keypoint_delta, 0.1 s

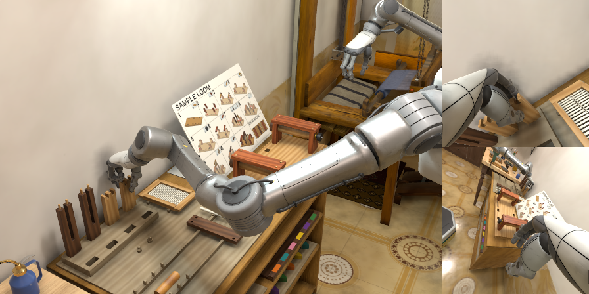R 468 675 1649, 0 100 0, -88 0 -48, 43, tips 14 21 134, 25 80 136, 7 80 135, -11 43 71. L -296 813 1179, -11 99 6, 84 13 -52, 24, tips 15 -31 135, 26 -71 135, 7 -71 135, -11 -44 72. Base. Camera 1678, -1 51 86, 100 2 0

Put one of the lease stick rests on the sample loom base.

R500500500504500502496500498t500500500i500500500r500500500 L501502500495499502503500497t500500500i500500500r500500500 B500500500
